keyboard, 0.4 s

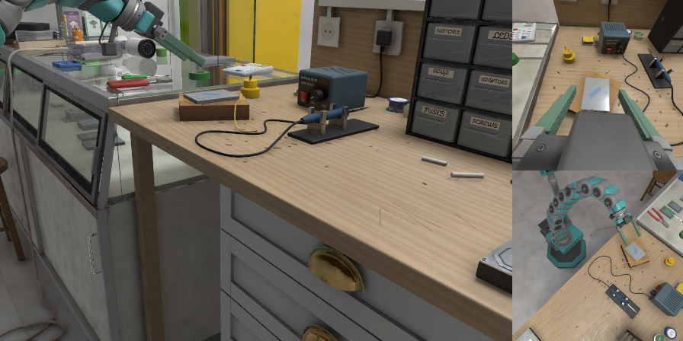R -137 128 973, 70 58 41, 51 0 -86, 80. Camera 1156, 1 37 93, 100 -2 0

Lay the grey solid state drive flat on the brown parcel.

> a1 r1 s1
